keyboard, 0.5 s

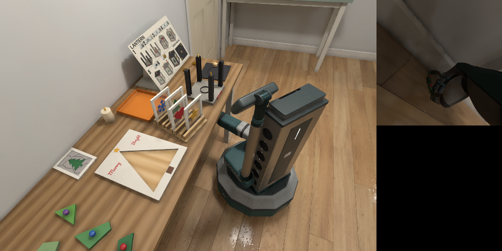R -198 1514 1285, -5 98 20, -83 -15 53, 10, tips 15 32 124, 22 57 125, 4 58 125. Base. Camera 1567, -7 74 67, 100 9 0

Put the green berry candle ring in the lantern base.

> d2 r5 s1 x10 B -2 0 0.0
